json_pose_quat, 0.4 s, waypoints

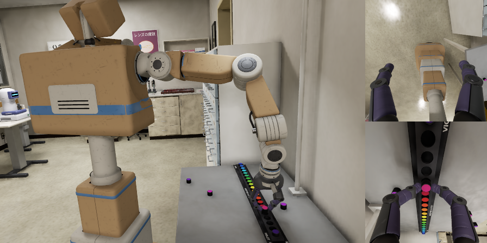R -31 -632 41, 25 7 -97, -26 97 0, 16, tips 0 -16 146, 0 16 146. L 407 48 330, 0 0 -100, 0 -100 0, 126, tips 0 75 146, 0 -74 147. Base. Camera -816 -608 523, 93 29 -22, 29 -96 -6
{"right": {"position": [-0.031, -0.632, 0.041], "rotation": [0.131, -0.131, 0.983, 0.016], "gripper": 0.016, "thumb": [0.000, -0.016, 0.146], "index": [0.000, 0.016, 0.146]}, "left": {"position": [0.407, 0.048, 0.330], "rotation": [0.001, -1.000, 0.000, 0.001], "gripper": 0.126, "thumb": [0.000, 0.075, 0.146], "index": [0.000, -0.074, 0.147]}, "base": [0.000, 0.000, 0.000]}

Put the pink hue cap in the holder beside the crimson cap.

{"right": {"position": [-0.031, -0.632, 0.036], "rotation": [0.131, -0.130, 0.983, 0.015], "gripper": 0.001, "thumb": [0.000, -0.006, 0.142], "index": [0.000, 0.000, 0.140]}, "left": {"rotation": [0.001, -1.000, 0.000, 0.002]}}
